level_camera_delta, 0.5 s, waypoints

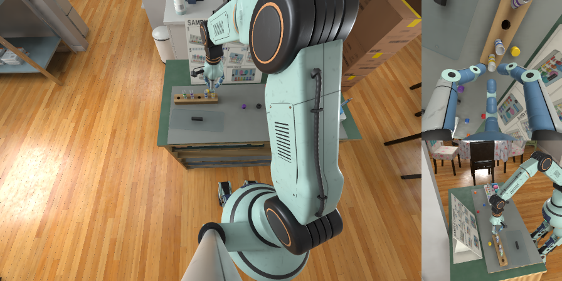R 12 557 505, 1 100 1, 10 -1 99, 23, tips 0 -20 147, 17 9 147, -17 9 146. Base. Camera 1493, 0 93 36, 100 0 0

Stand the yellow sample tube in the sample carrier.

R500534500500501501499i500500500m500500500 B500500500
